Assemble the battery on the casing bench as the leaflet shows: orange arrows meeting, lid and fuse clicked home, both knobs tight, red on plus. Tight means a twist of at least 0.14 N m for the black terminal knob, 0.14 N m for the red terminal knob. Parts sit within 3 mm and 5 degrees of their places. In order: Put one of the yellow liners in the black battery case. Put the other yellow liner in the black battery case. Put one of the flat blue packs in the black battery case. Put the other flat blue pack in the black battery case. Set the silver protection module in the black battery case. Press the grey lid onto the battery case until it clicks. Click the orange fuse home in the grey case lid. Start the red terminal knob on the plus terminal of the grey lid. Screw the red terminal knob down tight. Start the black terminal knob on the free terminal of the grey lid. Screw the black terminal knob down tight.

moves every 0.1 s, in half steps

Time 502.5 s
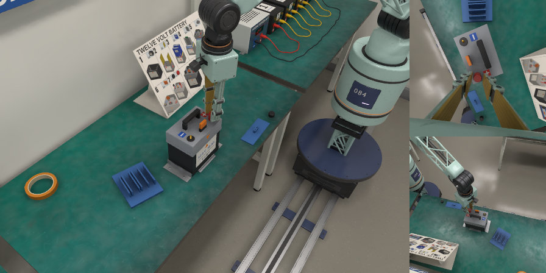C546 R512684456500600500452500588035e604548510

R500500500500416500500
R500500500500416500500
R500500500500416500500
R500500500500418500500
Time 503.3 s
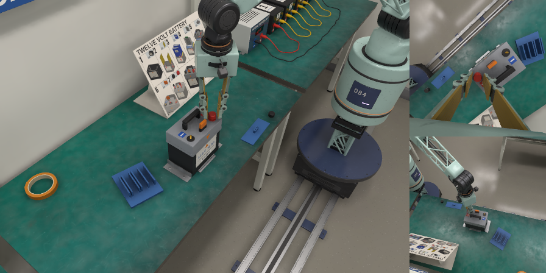C546 R512684455500600500401500483035e603548510

R500500500500418500500
R500498500500416502500
R500500500500416500500
R500500500500416500500
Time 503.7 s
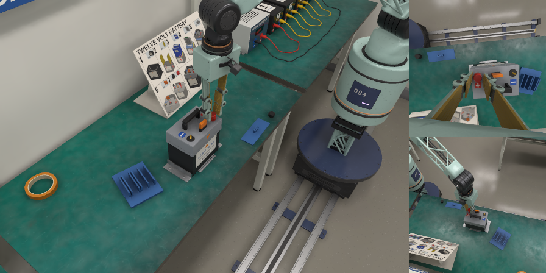C546 R512684455500600500429500429035e604548510

R498502500500418500500
R502500500500418500500
R500498500500438500487
R500500500500498500500
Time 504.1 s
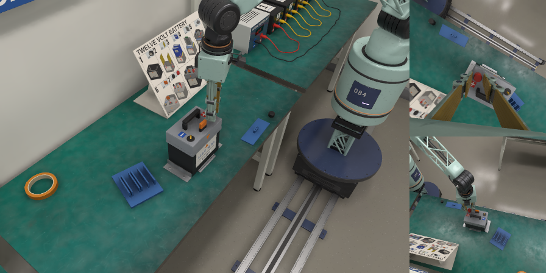C546 R512684455500600500478500403034e604548510

R500500500500556500500
R500500500500582500500
R500500500500586500500
R500500500500584500500
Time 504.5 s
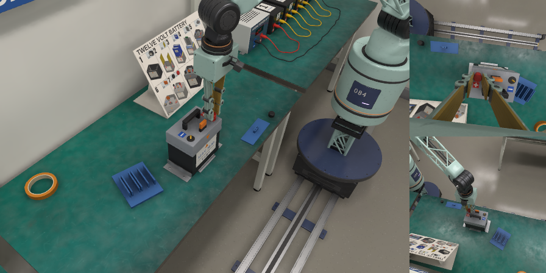C546 R512684456500600500434500425026e604548510

R500500500500584500500
R500500500500584500500
R500500500500582500500
R500500500500582500500
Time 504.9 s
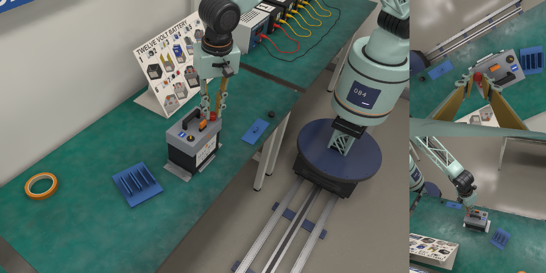C546 R512684456500600500403500477026e604548510

R500500500500584500500
R500500500500584500500
R500500500500584500500
R500500500500582500500
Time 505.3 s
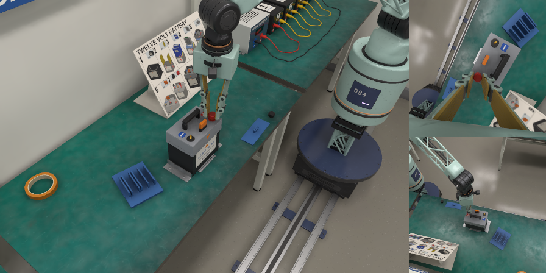C546 R512684456500600500407500538026e604548510

R498500500500582500500
R498500500500584500500
R498500500500584500500
R498500500500584500500
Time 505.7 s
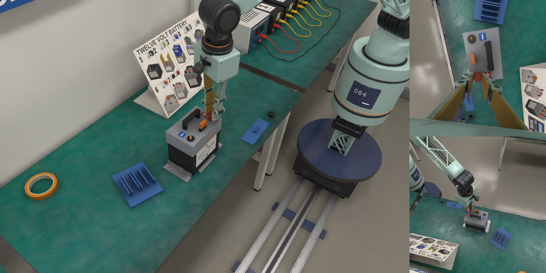C546 R512684455500600500446500584026e604548510

R498500500500584500500
R498500500500584500500
R498500500500582500500
R498500500500582502500
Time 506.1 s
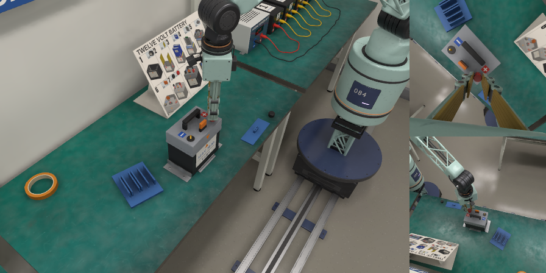C546 R512684455501600500505500600026e603549510

R498500500500584502500
R498500500500584500500
R498500500500584500500
R498500500500584500500
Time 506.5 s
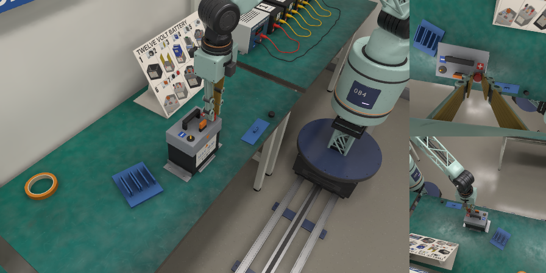C546 R512684455500600500562500579026e603548510

R498500500500584502500
R498500502500582500500
R500500502500582500500
R500500502500584500500
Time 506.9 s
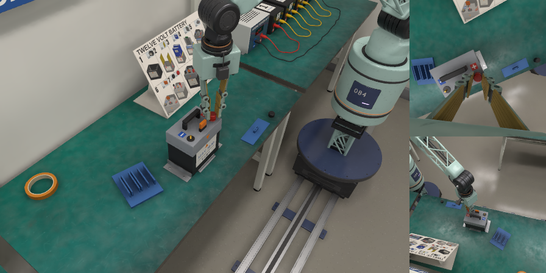C546 R512684455500600500596500529026e603548510

R500500500500584502500
R500500500500584500500
R500500500500584500500
R500500502500584500500
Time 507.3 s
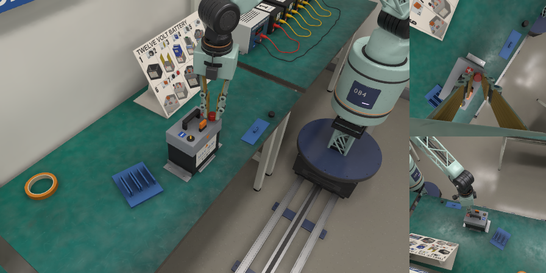C546 R512684455500600500595500468026e603548510

R500500502500582500500
R500498502500568500500
R500498500500536500500
hold
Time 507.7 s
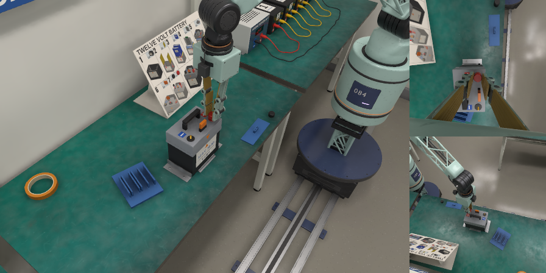C546 R512684455500600500570500429026e604548510

hold
R500498500500466500510
R500498500500432500508
R500498500500416500500
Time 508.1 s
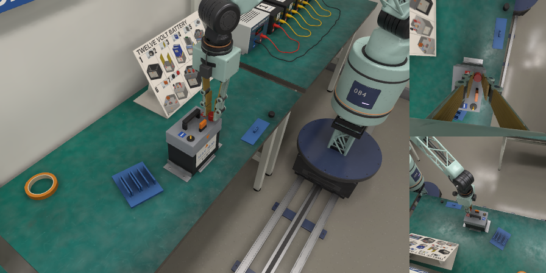C546 R512684455500600500585500447032e604548510

R500500500500416500500
R500502500500416500500
R500502500500416500500
R500500500500416500500
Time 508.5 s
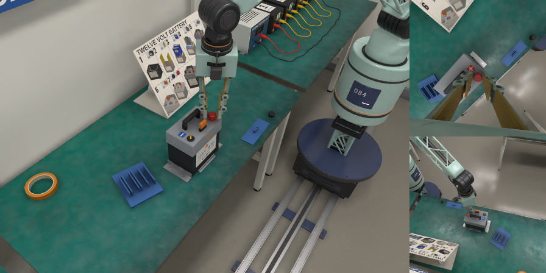C546 R512684455500600500600500506035e604548510

R500500500500416500500
R500500500500416500500
R500500500500418500500
R500500500500418500500
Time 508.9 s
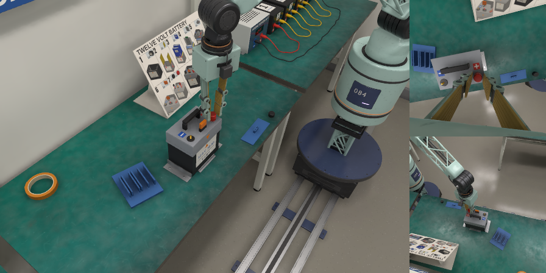C546 R512684455500600500578500563035e603548510

R500500500500416500500
R500500500500416500500
R500500500500418500500
R500500500500416500500
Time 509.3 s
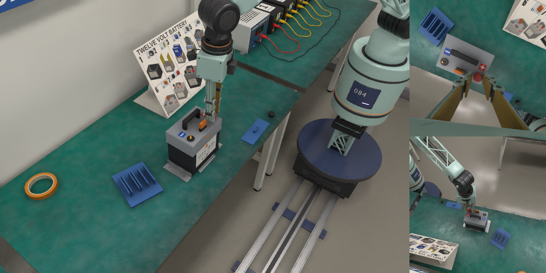C546 R512684455500600500527500596035e603548510

R500500500500416500500
R500500500500418500500
R500500500500418500500
R500500500500416500500
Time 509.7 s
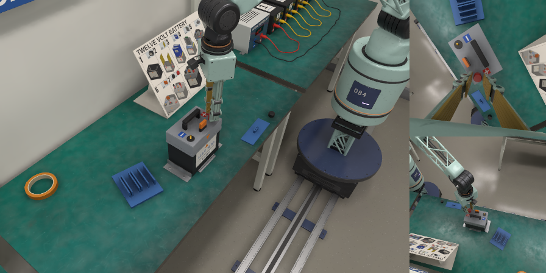C546 R512684455500600500466500594035e603548510

R500500500500416500500
R500500500500416500500
R500500500500416500500
R500500500500418500500
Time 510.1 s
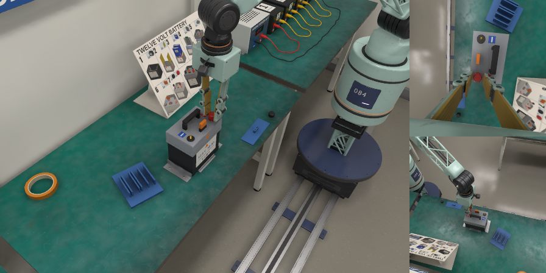C546 R512684455500600500418500557035e603549510

R500500500500418500500
R500500500500416500500
R500500500500416500500
R500500500500418500500
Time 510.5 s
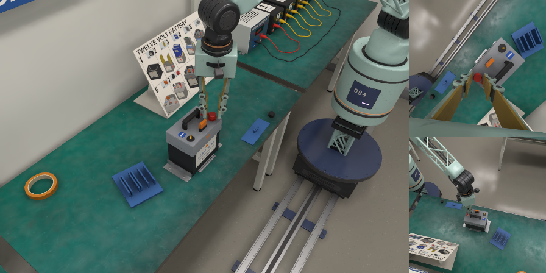C546 R512684455500600500400500499035e603548510

R500500500500418500500
R500500500500416500500
R500500500500416500500
R500500500500418500500
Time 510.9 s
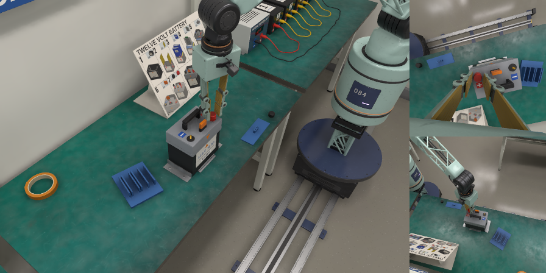C546 R512684455500600500419500441035e603548509

R500500500500418500500
R500500500500416500500
R500500500500416500500
R500500500500436500485
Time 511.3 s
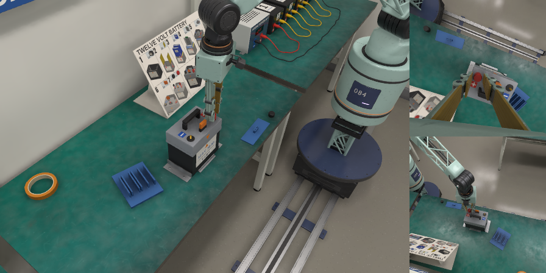C546 R512684455500600500468500405035e604548509

R500500500500498500500
R500500500500556500500
R500500500500582500500
R500500500500586500500
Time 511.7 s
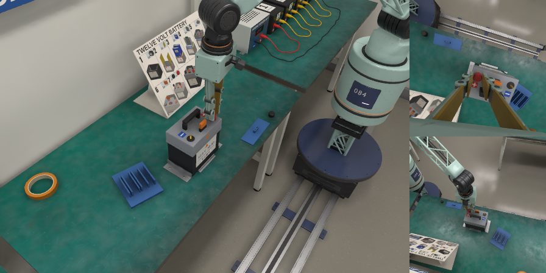C546 R512684455500600500447500415027e604548510

R500500500500584500500
R500500500500582500500
R500500500500584500504
R500500500500584500500
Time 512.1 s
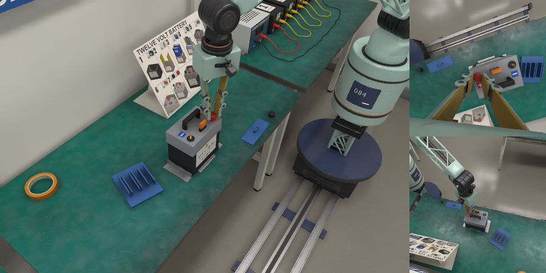C546 R512684455500600500407500462027e603548510

R500500500500584500500
R500500500500584500500
R500500500500584500500
R500500500500582500500
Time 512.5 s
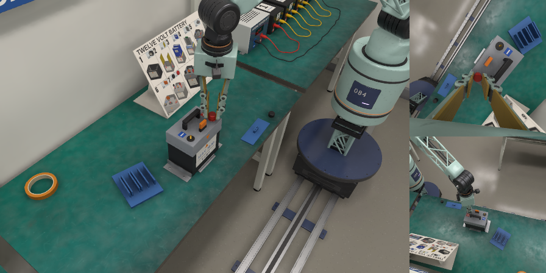C546 R512684455500600500403500523027e603548510

R500500500500582500500
R500500500500584500500
R500500500500584500500
R500500500500584500500
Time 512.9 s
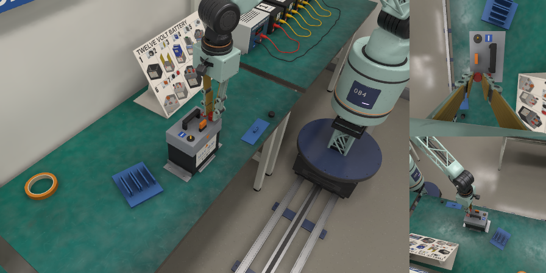C546 R512684455500600500434500575027e603548510

R500500500500584500500
R500500500500582500500
R500500500500582500500
R500500500500584500500
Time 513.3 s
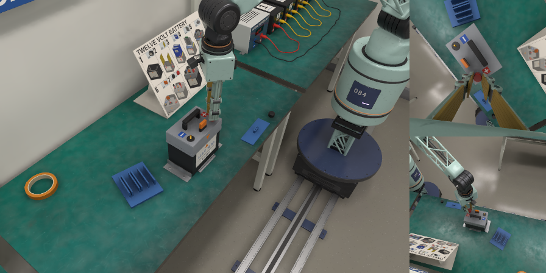C546 R512684455500600500489500599027e604548510

R500500500500584500500
R500500500500584500500
R500498500500582500500
R500498500500582500500
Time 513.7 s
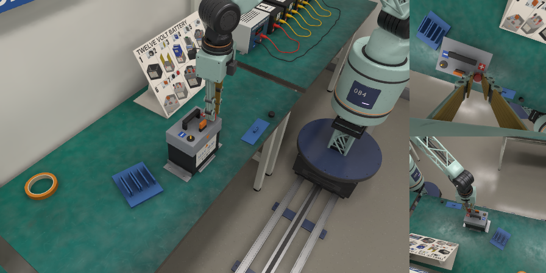C546 R512684455500600500549500587027e604548510

R500498500500584500500
R500498500500580500500
R500498500500558500500
R500498500500538500500
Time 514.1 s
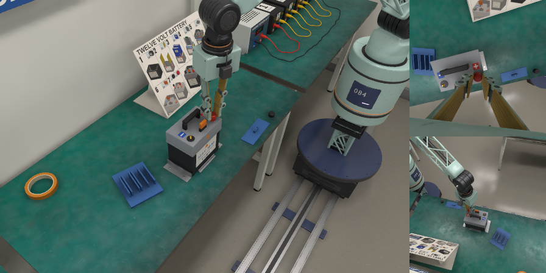C546 R512684455500600500587500550027e604548510

R500498500500530500500
R500498500500528500500
R500498500500528500500
R500498500500528500500
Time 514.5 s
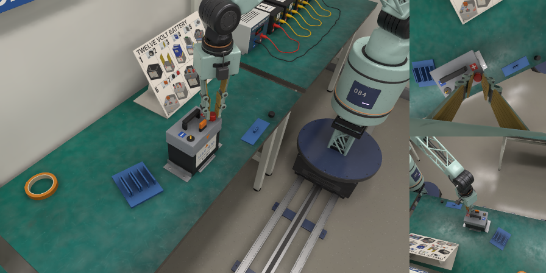C546 R512684455500600500595500530027e604548510

R500498500500528500500
R500498500500528500500
R500498500500528500500
R500498500500528500500
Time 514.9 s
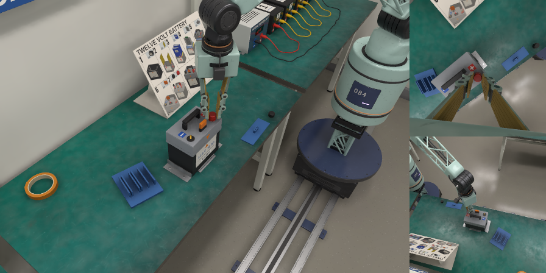C546 R512684455500600500599500510027e604548510

R500498500500528500500
R500498500500530500500
R500498500500530500500
R500500500500490500500
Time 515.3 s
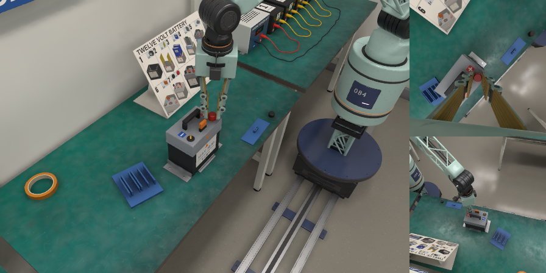C546 R512684455500600500599500490027e604548510

hold
hold
hold
hold
R500500500500532500500
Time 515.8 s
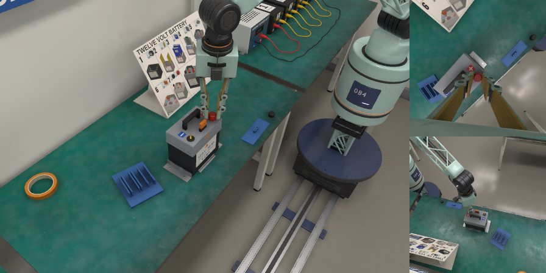C546 R512684455500600500600500499027e604548510

R500500500500566500500
R500500500500582500500
R500500500500582500500
R500500500500580500500
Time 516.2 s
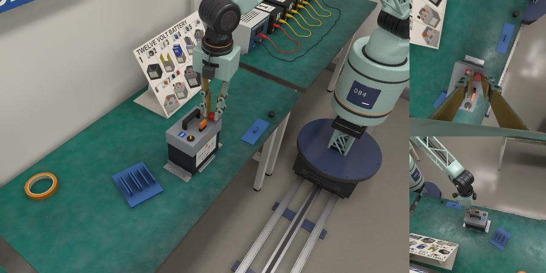C546 R512684455500600500586500449026e604548510

R500500500500556500500
R500500500500526500500
hold
hold
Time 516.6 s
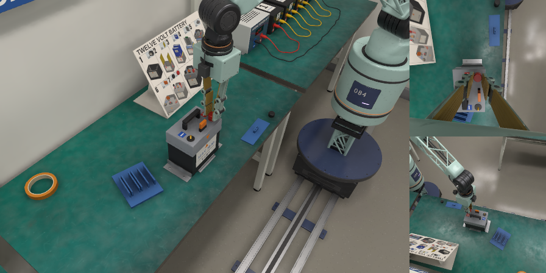C546 R512684455500600500571500429027e604548510

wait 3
R500502500
hold
hold
R500502500500502500510
hold
hold
R500500500500500500500
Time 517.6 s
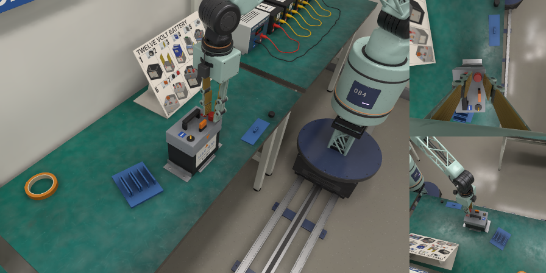C546 R512684455500600500570500429037e604548510

R500492500
R500472500
R508458506500494500509
R531456522500484500500
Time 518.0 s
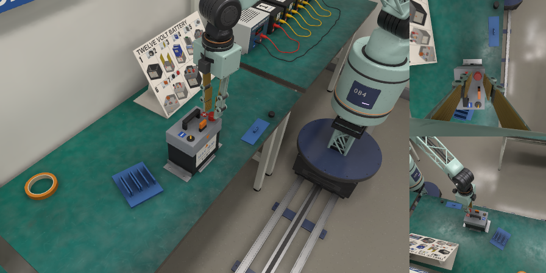C546 R513680456500600500572500430037e605546511

R552472539500468500500
R565492550500448498500
R567512550500434498500
R563522548502426498500
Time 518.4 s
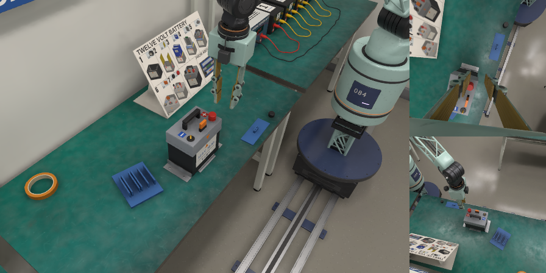C546 R525677465499600499591500459046e614535517

R562524546502424498500
R560528545502424496500
R560530545502424496500
R558530545502424498500
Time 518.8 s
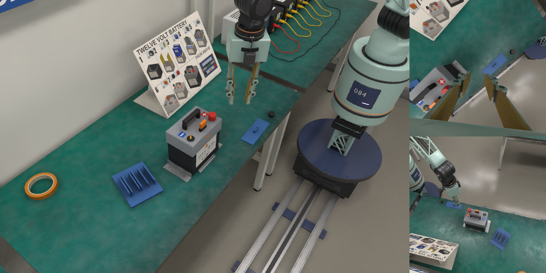C546 R538683474499600500599501514046e620528522

R558528545502424498500
R558528545502424496500
R558530543502424496500
R560530543500424498500
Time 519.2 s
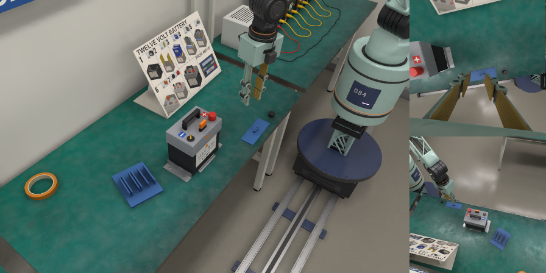C546 R550690484500600500576500565046e625523525

R560528545500424498500
R558528545502424498500
R558530543502424498500
R558534541502424498500
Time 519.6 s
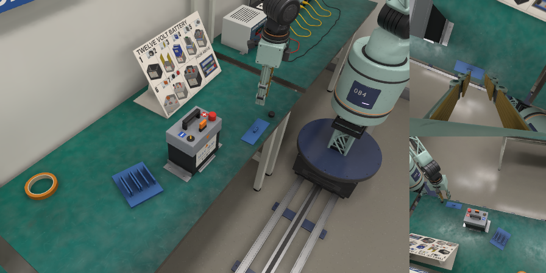C546 R562696493499600499530501595046e629520529

R556536543502424496500
R556540541502426496500
R552546541502432498500
R546554535502446498500
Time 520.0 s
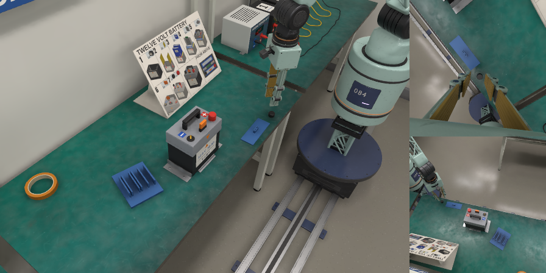C546 R574705502500600500477500597046e629519530

R533554526502464498500
R515542513500480500500
R504526502500492500500
R500510500500498500500
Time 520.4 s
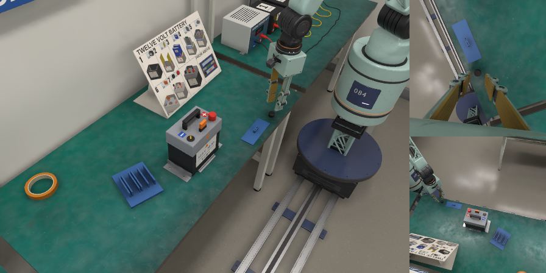C546 R578714505500600500459500591046e624523529

R498502498
hold
hold
R498516500
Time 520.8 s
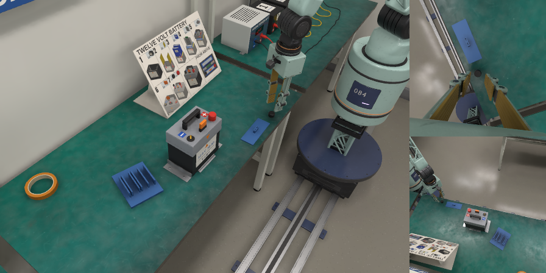C546 R578714505500600500459500591046e624523529

R498534498
R498550498
R500550500
R500540500
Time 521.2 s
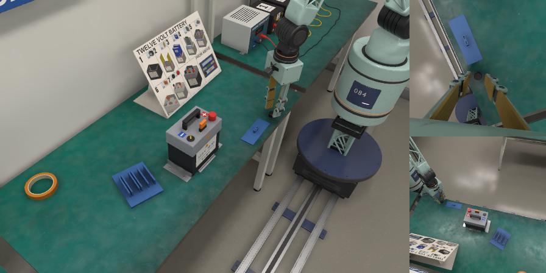C546 R578723505500600500459500591046e617529525

R498526500
hold
R498504500
hold
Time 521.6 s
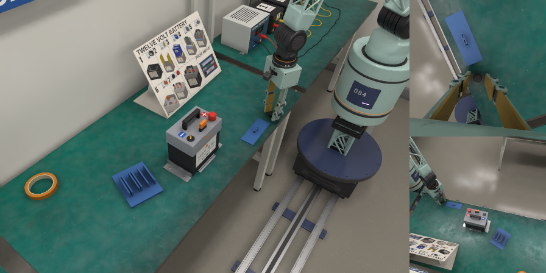C546 R578726505500600500459500591046e615531524

R500500500500500500476
hold
hold
hold
